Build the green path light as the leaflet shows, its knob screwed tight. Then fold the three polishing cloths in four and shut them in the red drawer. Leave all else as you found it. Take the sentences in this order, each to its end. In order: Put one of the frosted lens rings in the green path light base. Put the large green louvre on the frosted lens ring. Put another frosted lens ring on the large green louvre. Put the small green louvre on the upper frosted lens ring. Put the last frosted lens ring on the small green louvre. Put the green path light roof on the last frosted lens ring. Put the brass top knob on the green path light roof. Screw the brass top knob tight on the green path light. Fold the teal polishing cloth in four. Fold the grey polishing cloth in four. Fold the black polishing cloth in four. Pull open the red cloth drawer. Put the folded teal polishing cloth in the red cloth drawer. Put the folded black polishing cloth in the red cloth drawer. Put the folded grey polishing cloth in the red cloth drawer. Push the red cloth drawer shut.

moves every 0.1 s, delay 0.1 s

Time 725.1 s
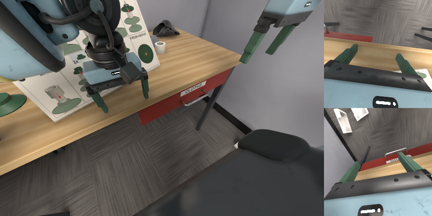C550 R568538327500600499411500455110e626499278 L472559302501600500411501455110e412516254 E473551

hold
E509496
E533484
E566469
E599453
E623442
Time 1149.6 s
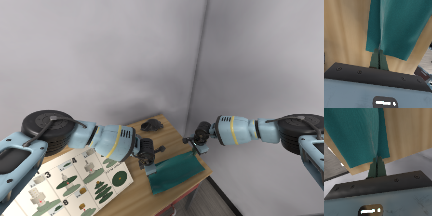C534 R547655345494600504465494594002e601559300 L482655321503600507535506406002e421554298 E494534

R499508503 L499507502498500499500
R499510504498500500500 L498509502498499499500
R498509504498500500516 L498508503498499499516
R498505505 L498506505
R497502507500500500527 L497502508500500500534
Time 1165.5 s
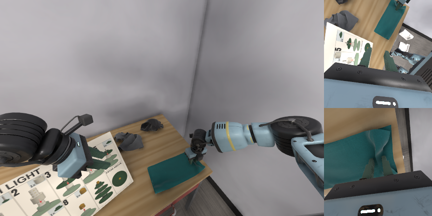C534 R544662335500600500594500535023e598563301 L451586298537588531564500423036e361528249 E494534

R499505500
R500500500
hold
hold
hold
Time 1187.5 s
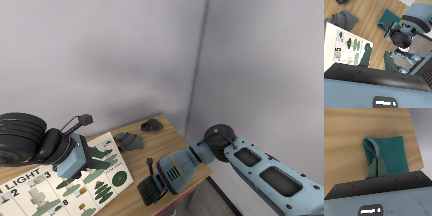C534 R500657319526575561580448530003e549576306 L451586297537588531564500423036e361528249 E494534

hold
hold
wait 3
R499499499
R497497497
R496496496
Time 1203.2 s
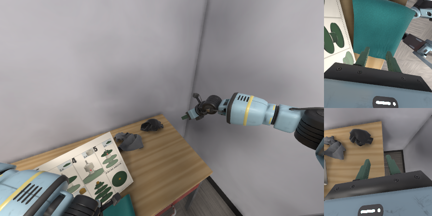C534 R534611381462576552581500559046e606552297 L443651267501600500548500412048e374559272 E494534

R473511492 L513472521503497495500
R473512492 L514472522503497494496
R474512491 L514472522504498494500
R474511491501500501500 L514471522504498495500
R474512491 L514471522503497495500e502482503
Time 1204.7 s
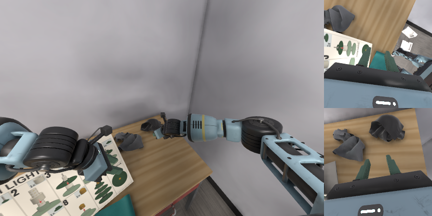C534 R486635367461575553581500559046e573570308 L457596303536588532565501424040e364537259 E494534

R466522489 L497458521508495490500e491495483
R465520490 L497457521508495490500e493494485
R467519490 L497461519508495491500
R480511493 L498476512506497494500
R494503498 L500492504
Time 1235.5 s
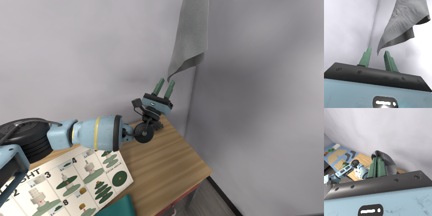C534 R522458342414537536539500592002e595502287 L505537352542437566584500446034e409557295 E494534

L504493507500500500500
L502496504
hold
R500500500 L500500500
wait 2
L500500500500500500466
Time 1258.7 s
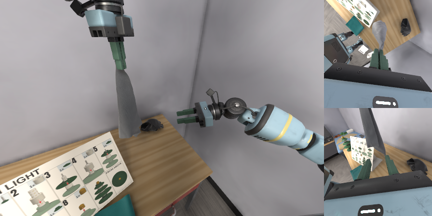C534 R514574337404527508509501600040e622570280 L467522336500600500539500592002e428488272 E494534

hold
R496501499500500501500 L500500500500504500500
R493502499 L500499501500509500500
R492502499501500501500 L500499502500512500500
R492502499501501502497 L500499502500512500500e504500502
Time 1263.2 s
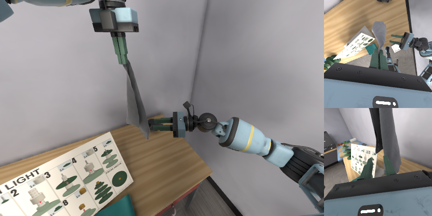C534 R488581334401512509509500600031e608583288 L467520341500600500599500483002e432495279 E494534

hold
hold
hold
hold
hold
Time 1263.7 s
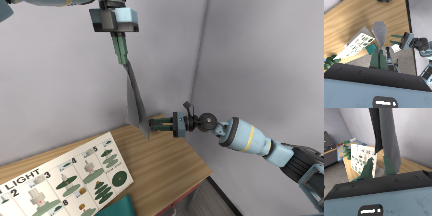C534 R488581334401512509509500600031e608583288 L467520341500600500599500483002e432495279 E494534

hold
hold
hold
hold
hold
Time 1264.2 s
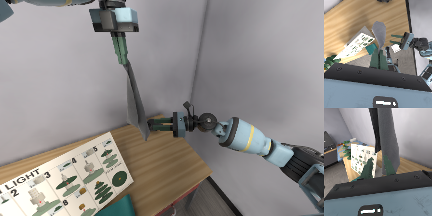C534 R488581334401512509509500600031e608583288 L467520341500600500599500483002e432495279 E494534

hold
hold
R498500501499502501497 L500500500500497500500
R496500501497503501500 L500500500500495500500
R495500501497503501500 L500500500500494500500
R496500501497503501496 L500500500500493500500
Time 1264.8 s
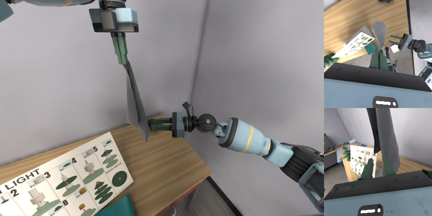C534 R487581334401511512513503599028e608582288 L467520341500600500599500489002e432495279 E494534

R496501502497504501500 L500500500500493500500
R496500502497504501500 L500499500500494500500
R495500501496503502500 L500500500500494500500
R495500501496503501497 L500500500500494500500
R495500502497503501500 L500500500500493500500
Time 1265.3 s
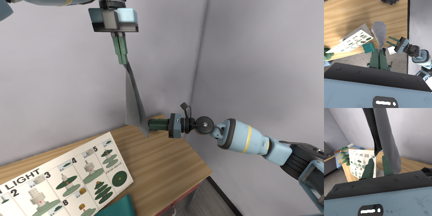C534 R484581335402510518519510598021e607579290 L467520341500600500600500502002e432495279 E494534

R496500502497503501500 L500500500500493500500
R495501501497503501500 L500500500500493500500
R495500501497504501496 L500500500500494500500e502496497
R495500501497504501500 L500500500500494500500
R496500502497503501500 L500500500500493500500
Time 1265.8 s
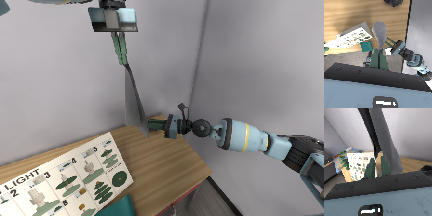C534 R482581335403509524525516596017e607572293 L467520341500600500599500514002e433494278 E494534

R495500502497503501500 L500499500500493500500
R495501501496503501497 L500500500500493500500
R495499501497503501500 L500500500500493500500
R496500501497503501500 L500500500500494500500
hold
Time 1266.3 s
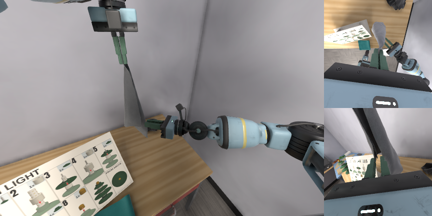C534 R479581336405508528530522593014e604562297 L467519341500600500596500527002e433493278 E494534

L500500500
L500500500500499500500
hold
hold
hold
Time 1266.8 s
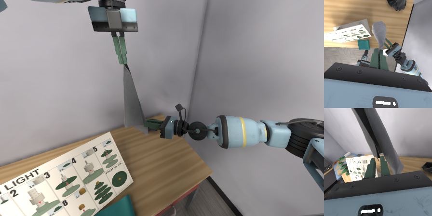C534 R479581336405508529530523593014e604561297 L467519341500600500596500528002e433493278 E494534

hold
hold
hold
hold
hold
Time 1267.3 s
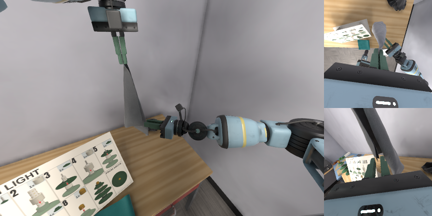C534 R479581336405508529530523593014e604561297 L467519341500600500596500528002e433493278 E494534

hold
hold
hold
hold
hold
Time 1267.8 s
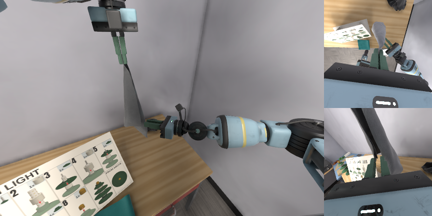C534 R479581336405508529530523593014e604561297 L467519341500600500596500528002e433493278 E494534

hold
hold
hold
hold
hold
hold
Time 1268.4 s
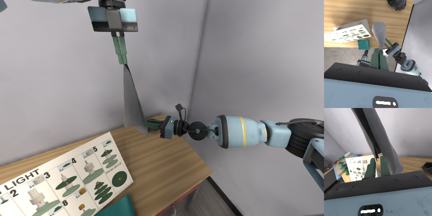C534 R479581336405508529530523593014e604561297 L467519341500600500596500528002e433493278 E494534

hold
hold
hold
hold
hold
R500500502500500500497
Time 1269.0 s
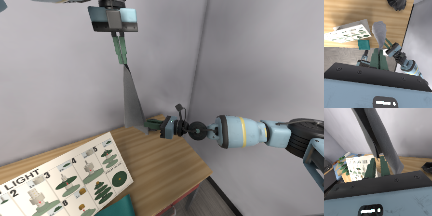C534 R479581336405508529530523593014e604561297 L467519341500600500596500528002e433493278 E494534

R501500503
R501501503
R501500503
R501500503
R501500503
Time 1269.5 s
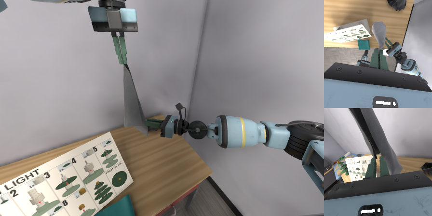C534 R480582338405509529530523593011e604564297 L467519341500600500596500528002e433493278 E494534

R501500503500500500503
R501500503
R500501502500500500495
R499500500
hold
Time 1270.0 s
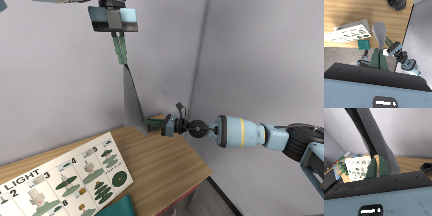C534 R480582339405509529530523593009e604565297 L467519341500600500596500528002e433493278 E494534

R499500500
R498500501
hold
R498500500
R497500501
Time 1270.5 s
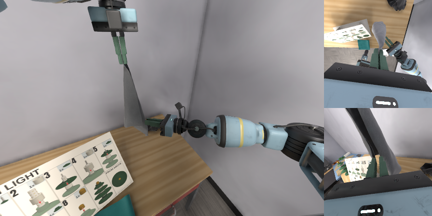C534 R479582339405508529530523593009e604565297 L467519341500600500596500528002e433493278 E494534

R496500501
R496500501
R497500501
R497500502
R497500502
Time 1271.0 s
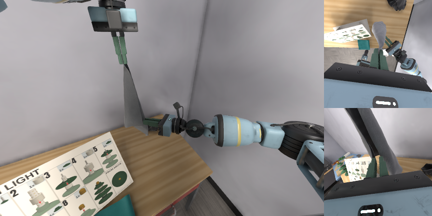C534 R477582340405508529530523593009e602565298 L467519341500600500596500528002e433493278 E494534

R496500501
hold
hold
hold
hold
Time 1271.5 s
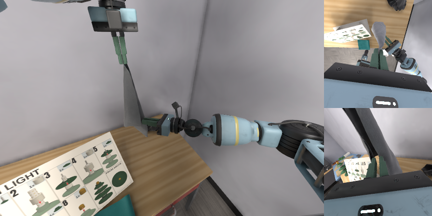C534 R476582340405509529530523593009e601564299 L467519341500600500596500528002e433493278 E494534

hold
hold
hold
hold
hold
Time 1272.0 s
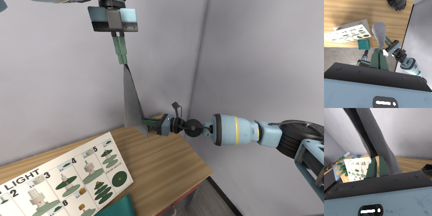C534 R476582340405508529530523593009e601564299 L467519341500600500596500528002e433493278 E494534

hold
hold
hold
hold
hold
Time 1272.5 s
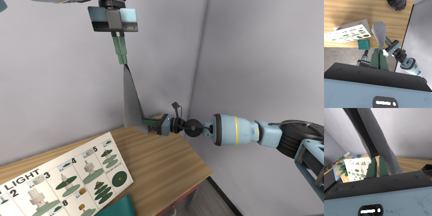C534 R476582340405508529530523593009e601564299 L467519341500600500596500528002e433493278 E494534

hold
hold
hold
hold
hold
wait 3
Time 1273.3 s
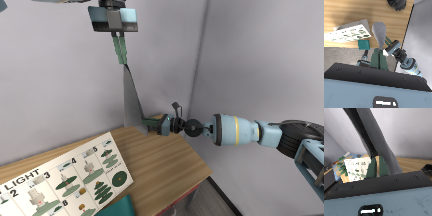C534 R476582340405508529530523593009e601564299 L467519341500600500596500528002e433493278 E494534

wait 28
R499500500
R498501500
hold
R499501499
R499500499
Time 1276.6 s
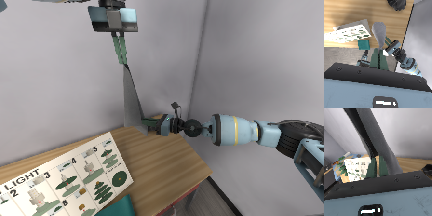C534 R476582340405509529530523593009e600564299 L467519341500600500596500528002e433493278 E494534

R498500498
hold
R499500498
hold
R499499498
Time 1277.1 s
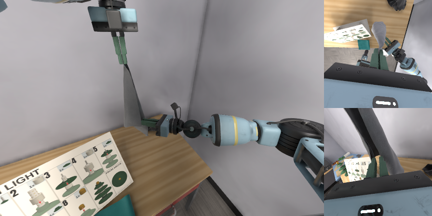C534 R475582339405509529530523593009e600562300 L467519341500600500596500528002e433493278 E494534

hold
hold
hold
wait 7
R499500499
R498500499
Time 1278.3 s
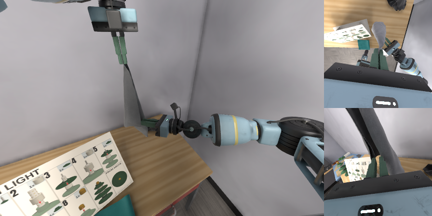C534 R475582339405509529530523593009e600562300 L467519341500600500596500528002e433493278 E494534

R498500499
R498500500
R497500500
R497500501
R497500501
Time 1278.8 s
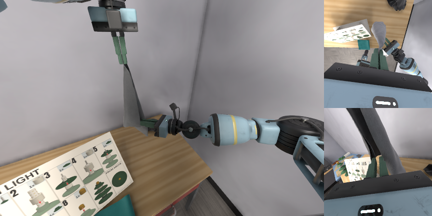C534 R473582338405509529530523593009e598561301 L467519341500600500596500528002e433493278 E494534

R497500501
R497500500
R497500500
R497500501500500500497
R497501501
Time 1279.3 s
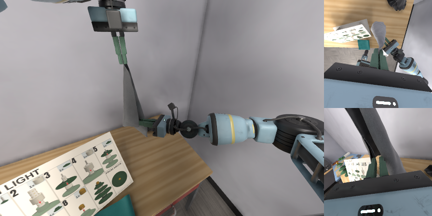C534 R472582339405509529530523593008e597560302 L467519341500600500596500528002e433493278 E494534

R497501500500500500507
R497500500
R497500501
R497500501
R497500501
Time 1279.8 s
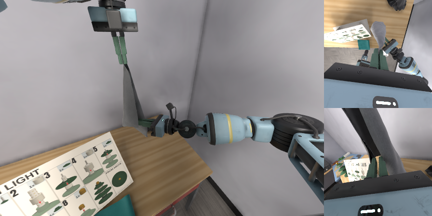C534 R470582339405509529530523593007e595560303 L467519341500600500596500528002e433493278 E494534

hold
hold
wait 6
R501500499500500500505
R502500499500500500503
R502500498
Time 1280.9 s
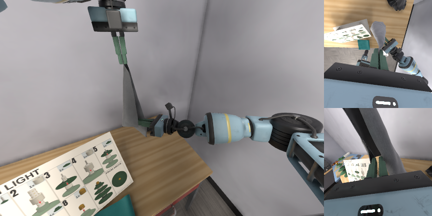C534 R470582339405509529530523593011e595560303 L467519341500600500596500528002e433493278 E494534

R502500498
R502500499
R501500499
hold
R499500499500501500504
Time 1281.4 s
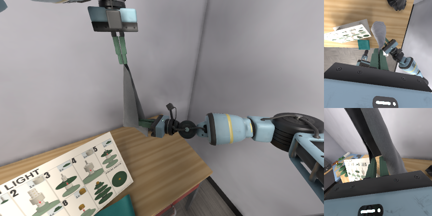C534 R470582338405509529530523593010e596560302 L467519341500600500596500528002e433493278 E494534

R499500498
R499500498
hold
hold
hold
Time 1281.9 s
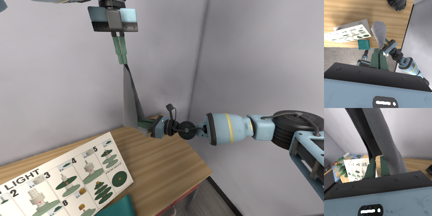C534 R470582338405509530531523592014e595558303 L467519341500600500596500528002e433493278 E494534

hold
hold
hold
hold
hold
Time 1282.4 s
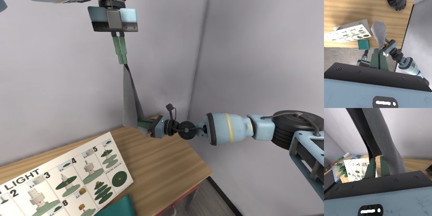C534 R470582338405509530531523592014e595558303 L467519341500600500596500528002e433493278 E494534

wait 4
R501500499
R502500499
R503500499500499500500
R503500499
R503500500
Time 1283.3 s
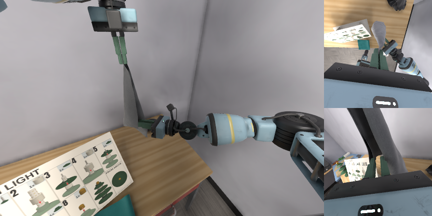C534 R471582337405509529530523593014e596559302 L467519341500600500596500528002e433493278 E494534

R503499499
R503500499
R502500499
R502500499
R503500499
